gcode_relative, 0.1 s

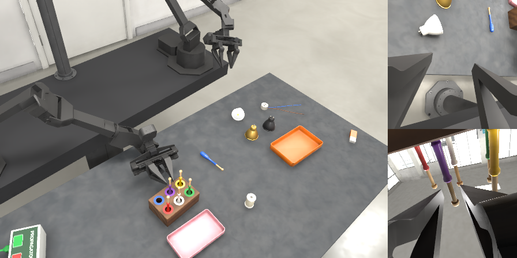R 514 -57 98, 96 -24 14, 24 97 1, 20. L 300 419 167, 55 -43 -72, -26 -90 34, 45. Camera 919 -405 855, -47 51 -72, 70 72 6

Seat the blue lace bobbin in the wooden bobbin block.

T1 G91 G1 X-5.5 Y0.3 Z-0.1 A-0.1 B0.7 C0.0 S19.8
T2 G91 G1 X8.0 Y-7.0 Z1.2 A0.7 B-0.7 C-2.0 S20.3
